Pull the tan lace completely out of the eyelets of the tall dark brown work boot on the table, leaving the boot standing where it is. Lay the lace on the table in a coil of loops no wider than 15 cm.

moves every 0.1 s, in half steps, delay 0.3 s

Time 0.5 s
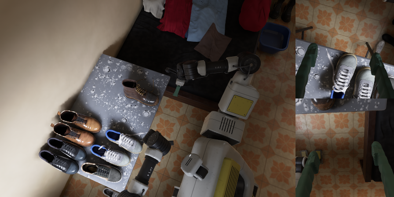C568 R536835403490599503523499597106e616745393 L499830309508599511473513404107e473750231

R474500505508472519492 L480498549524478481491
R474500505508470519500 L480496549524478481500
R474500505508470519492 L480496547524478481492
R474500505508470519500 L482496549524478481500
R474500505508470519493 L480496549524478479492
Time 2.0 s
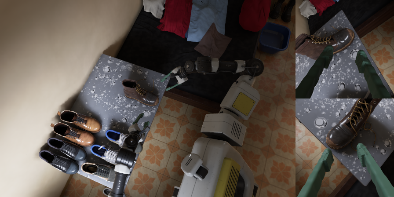C568 R515835407438578492450469581050e637781406 L482828348526558577549560438048e447790216

R476500503509470521500 L476496547524478481500
R476500503508470519492 L477496545524478479491
R476500501506470519500 L477496545524478481500
R478500501506472519493 L477494545524478481492
R478502503508472519500 L477494545524476481500
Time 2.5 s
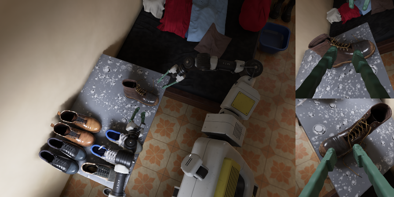C568 R509835408429567479437453562033e639786406 L476826361517536592571560463030e445807216

R478504501509470521492 L477496545524476481492
R480504500507470521500 L475498545522478481500
R480504500506470519494 L477498545522478481491
R480506498508472519500 L479498545524476481500
R480506498508472519500 L479500545524476481500
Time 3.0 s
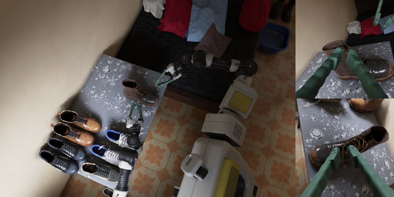C568 R503835408426555462433437539013e635791410 L470825373501515599586550492008e448825222

R473512497506478515500 L480504551518482486500
R461524495 L479508561511490491500
R446542488 L481512573
R435560480500500500500 L484518583502498500500
R437564477 L488520580
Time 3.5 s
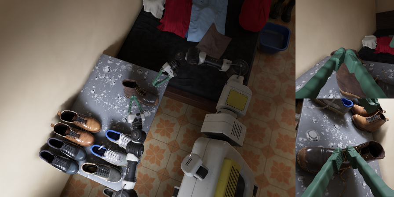C568 R497838408428547448437425520006e626801415 L464825386484498599592535516000e457839233

R449556480 L488520570
R470534486 L493512545
R489514493
L500500502
R500500500
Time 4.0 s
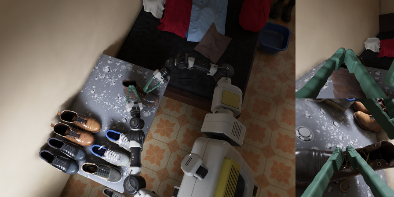C568 R482852403429546447437425520006e611820419 L460830406483496598592534517000e469837251

hold
L502500500499500506500
L502502500496500519500
L500504500495498527500e500500500
L500504500495498529500
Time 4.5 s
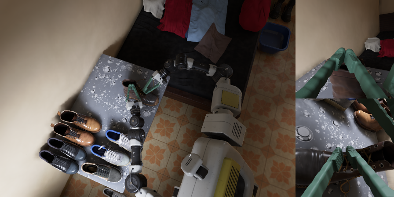C568 R481853403428546448437425520006e610821419 L460830407483497598592535517000e471836254

L502506502495500529500e500502500
L502504500495500529500e502506500
L502506500495498529500e504510500
L502504500495498529500
L502504500496500521500
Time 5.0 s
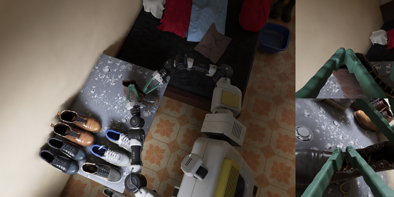C568 R481853402428547448437425520006e610821419 L460831407483496598581557516000e471836254

L500500500
hold
hold
L500502500
L500506500e506512499
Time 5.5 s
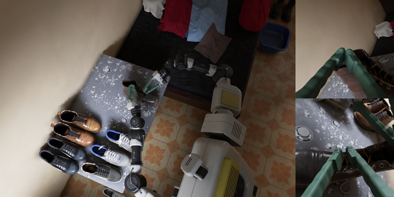C568 R481853402428546448437425520006e610821419 L461832407483496598569571515000e471836254

L500512500
L500514500
L500514500
L500516500
L498520500
L498522500
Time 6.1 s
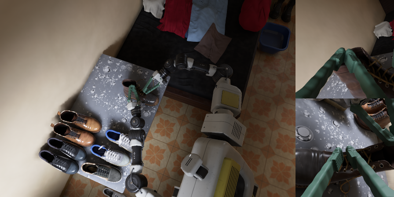C568 R481853402428546448437425520006e610821419 L461834407483496598569570515000e472838254

L498522500
L496524500
L496524500
L496524498
hold
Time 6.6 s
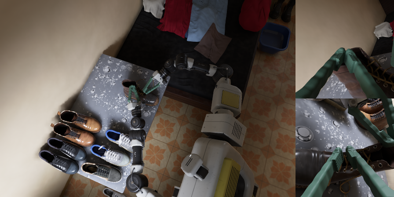C568 R481853402428546448437425520006e610821419 L461835407483495598569570516000e472839254

L498520500
hold
hold
hold
L498518500
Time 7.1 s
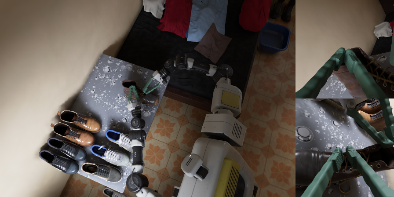C568 R481853402428546448437425520006e610821419 L461836407483495598569570516000e473840254

L498520498
L498522498
L498522500
L498524500
L498524500
L496526500
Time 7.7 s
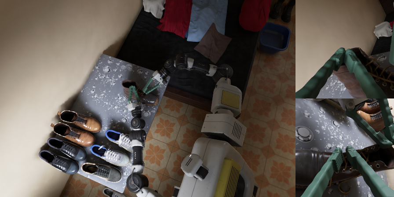C568 R481853402428546448437425520006e610821419 L461837407483495598569570516000e473840254

hold
hold
hold
hold
L496522498
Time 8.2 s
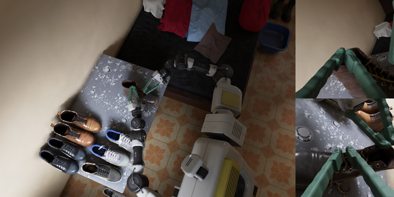C568 R481853402428546448437425520006e610821419 L461837407483494598569570516000e473840254

hold
hold
R491510505
R479524511498498500500
R471530514496496500500
R471528512496496500500
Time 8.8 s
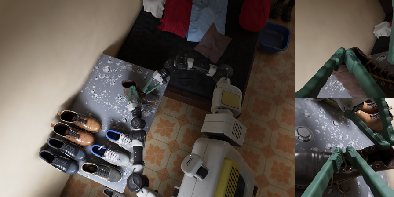C568 R481853402428546448437425520006e610821419 L461838407483495598569570516000e473840254

R477522507
R484516504
R488512501
R488510499
R492508499
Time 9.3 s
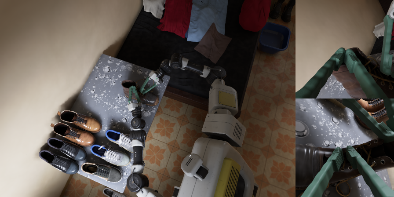C568 R475859405429545445437425520006e601827419 L461838407483495598569570515000e473840254

hold
hold
R494504499500500500494
hold
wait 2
R498506500
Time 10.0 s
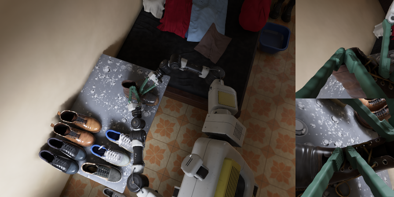C568 R474860405429545446437425520006e599829419 L461838407483495598569570515000e473840254

hold
hold
hold
R506502501
R513500505
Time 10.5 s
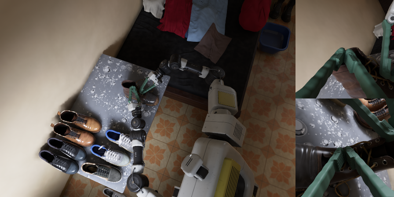C568 R473860405429545446438424520000e599829419 L461838407483495598569570515000e473840254

R517498508
R518498512
R514500518
R515504522
R515506524 L490518497496498500500
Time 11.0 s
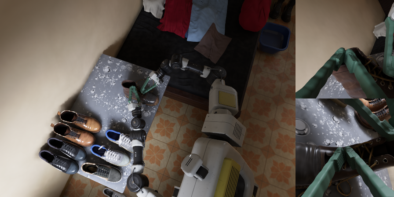C568 R476860405429545445437425520000e601828419 L462838407483495598569570515000e473840254

R513506527
hold
R498502504 L490518497
hold
hold
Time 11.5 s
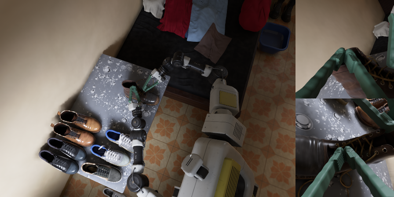C568 R479861410429545445437425520000e603826419 L462838407483495599569570515000e473840254

hold
hold
R496504502
hold
R496504502
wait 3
